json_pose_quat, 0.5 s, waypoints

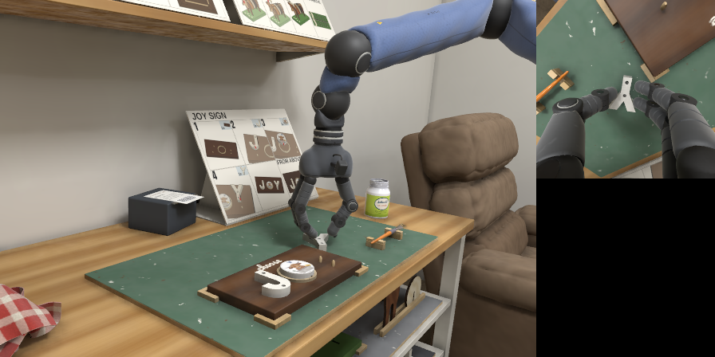R 717 -92 53, -1 0 -100, 64 77 0, 26, tips 0 -25 176, 15 24 178, -15 24 178. Base. Camera 238 725 345, 60 -78 -20, -79 -62 5
{"arm": {"position": [0.717, -0.092, 0.053], "rotation": [0.003, -0.342, -0.940, 0.000], "gripper": 0.026, "thumb": [0.000, -0.025, 0.176], "index": [0.015, 0.024, 0.178], "middle": [-0.015, 0.024, 0.178]}, "base": [0.000, 0.000, 0.000]}

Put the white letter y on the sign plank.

{"arm": {"position": [0.717, -0.092, 0.032], "thumb": [0.000, -0.025, 0.177]}}
